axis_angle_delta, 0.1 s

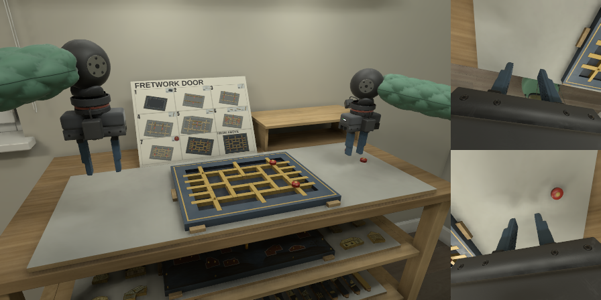R 725 -368 71, -1 0 -100, 0 -100 0, 32. L 645 350 156, 0 0 -100, -1 -100 0, 45. Base. Camera 65 253 416, 88 -26 -39, -29 -96 -1

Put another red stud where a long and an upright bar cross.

right position: 1.5 -4.5 -0.1; rotation: -0.94 -0.28 -0.19 0.4
left position: -0.1 0.0 0.0; rotation: -1.00 -0.02 -0.06 0.1
base: 0.0 0.0 0.0
